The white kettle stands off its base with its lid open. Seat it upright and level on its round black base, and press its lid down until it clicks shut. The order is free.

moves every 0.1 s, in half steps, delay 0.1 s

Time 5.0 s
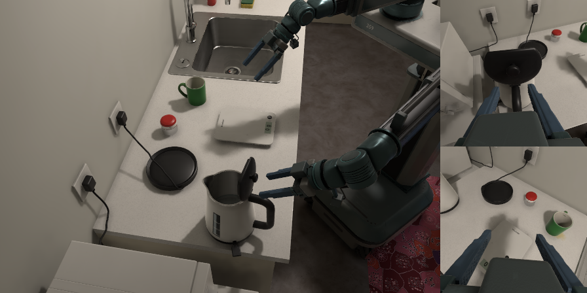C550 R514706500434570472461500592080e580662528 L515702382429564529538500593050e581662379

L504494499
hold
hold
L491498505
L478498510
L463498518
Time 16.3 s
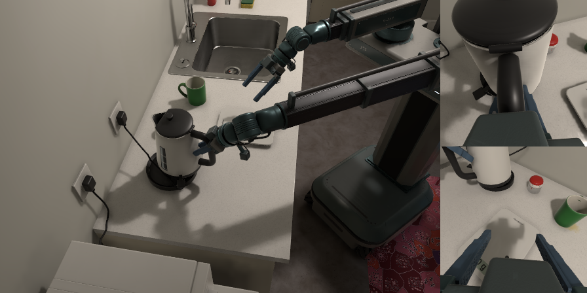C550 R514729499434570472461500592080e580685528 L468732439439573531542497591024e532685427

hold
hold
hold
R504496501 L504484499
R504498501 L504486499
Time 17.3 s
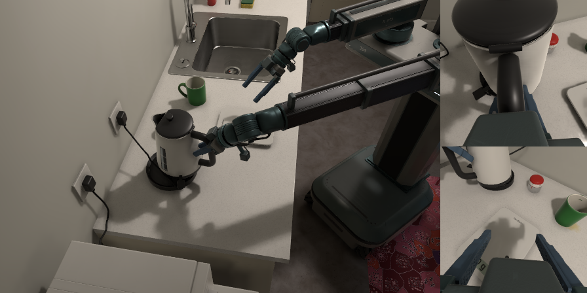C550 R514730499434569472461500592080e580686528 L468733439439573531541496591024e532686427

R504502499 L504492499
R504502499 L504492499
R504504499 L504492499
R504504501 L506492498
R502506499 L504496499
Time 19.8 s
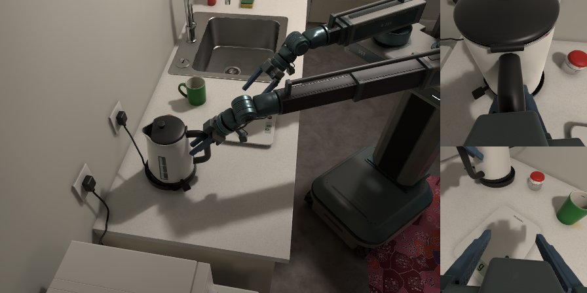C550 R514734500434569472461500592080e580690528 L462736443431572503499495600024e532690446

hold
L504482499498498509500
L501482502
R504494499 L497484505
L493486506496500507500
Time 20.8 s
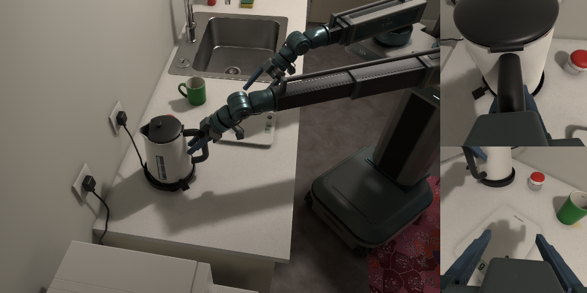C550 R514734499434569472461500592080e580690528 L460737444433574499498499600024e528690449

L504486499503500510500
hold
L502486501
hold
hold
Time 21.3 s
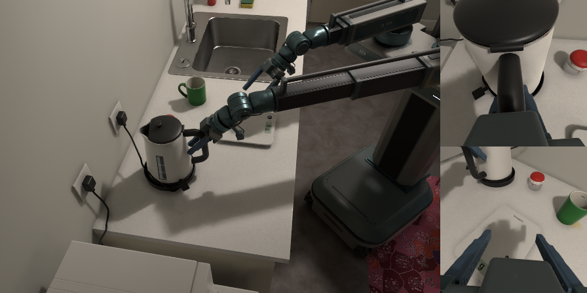C550 R514734500434569472461500592080e580690528 L460737444433574500498499600024e529690449

L501486502
L499486502
L497486505
L495488503
L493490504500500506500
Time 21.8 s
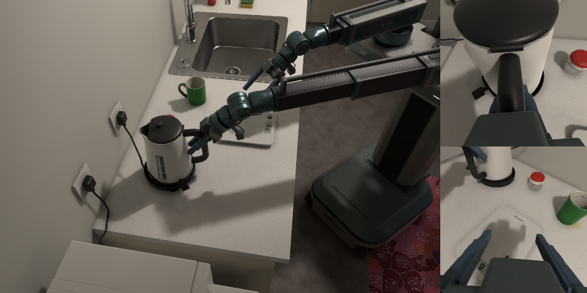C550 R514734499434569472461500592080e580690528 L460737444433574500498499600024e528690449

L493492504
L504490499502500508500
hold
hold
hold
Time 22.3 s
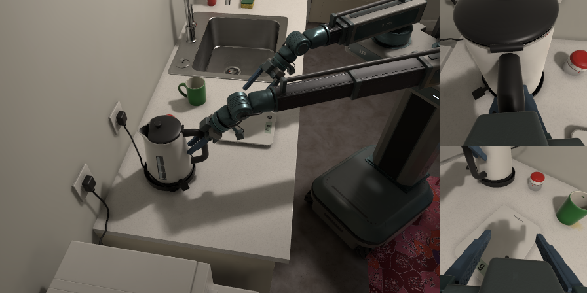C550 R514734500434569472461500592080e580690528 L460737444433574500498499600024e529690449

hold
hold
L504488499502500508500
hold
hold
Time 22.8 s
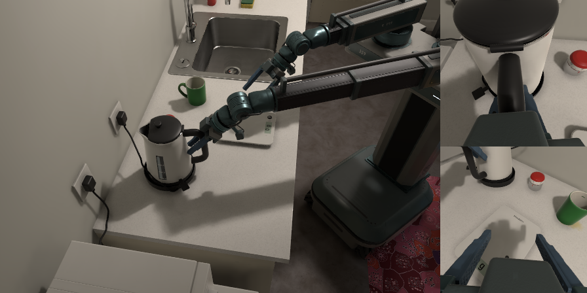C550 R514734500434569472461500592080e580690528 L460737444433574500498498600024e529690449

hold
L506488500
hold
hold
hold
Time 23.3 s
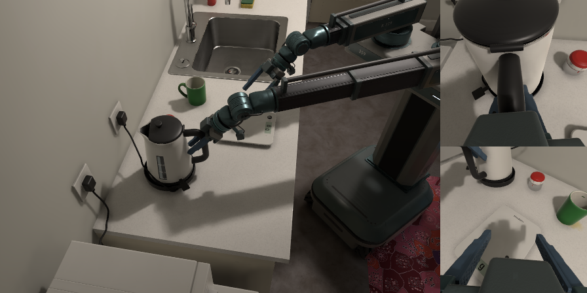C550 R514734499434569472461500592080e580690528 L461737444432574500498498600024e529690449

L501494498500500500540
L502494499500500500540
L501494498501500502540
L501494498501500502540
L502492499501500502540
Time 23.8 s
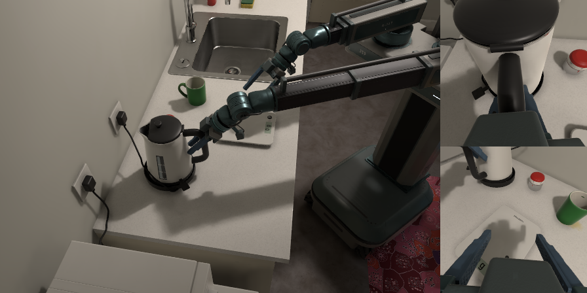C550 R514734500434569472461500592080e580690528 L461737444433574500498498600030e528690449

L504492501501500502535
R504496499
hold
hold
hold
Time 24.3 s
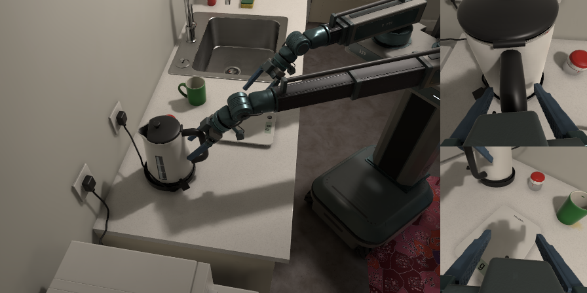C550 R514734499434569472461500592080e580690528 L460737444433574500498498600079e529690449

hold
L515496500498500499500
L529496500
L552496502498500501500
L573494503
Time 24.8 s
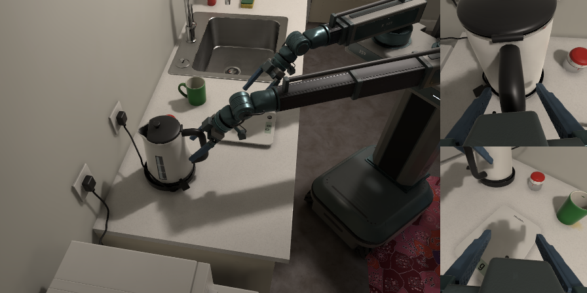C550 R514734499434569472461500592080e580690528 L463737444433574499498499600080e531690449

L586494504
L585494502
L573496501
L556496501
L534496501
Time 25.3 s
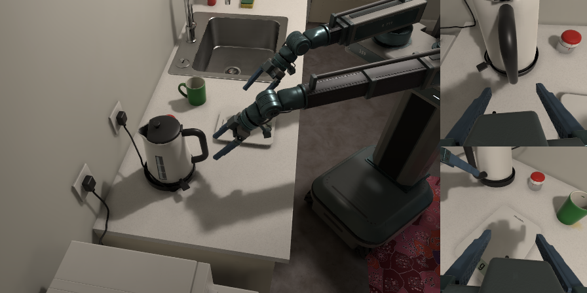C550 R514734499434569472461500592080e580690528 L483737445433574499498500600080e551690451

hold
hold
hold
hold
hold
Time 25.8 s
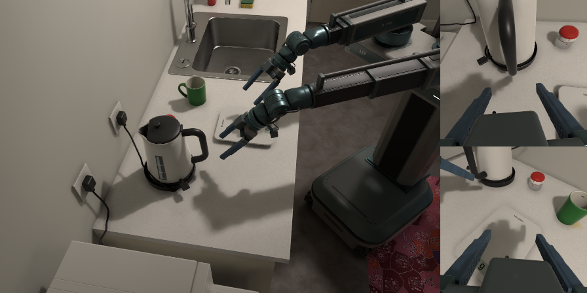C550 R514734499434569472461500592080e580690528 L487737445433574499498500600080e555690451

hold
hold
hold
hold
hold
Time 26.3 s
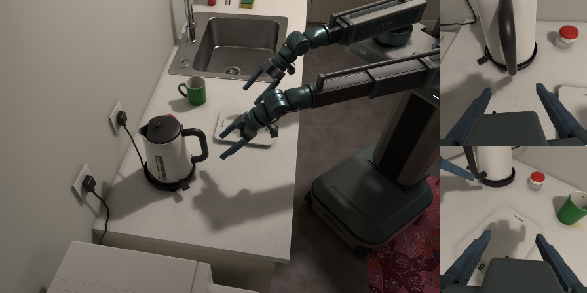C550 R514734499434569472461500592080e580690528 L487737445433574499498500600080e555690451

L504496499
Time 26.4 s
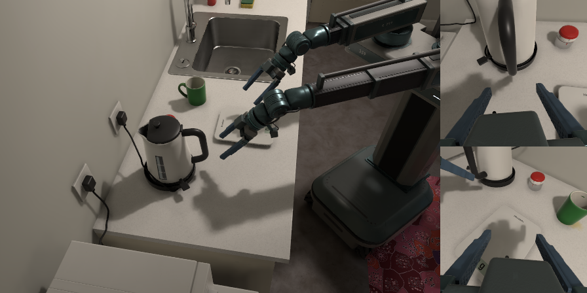C550 R514734499434569472461500592080e580690528 L487737445433574499498500600080e555690451

done
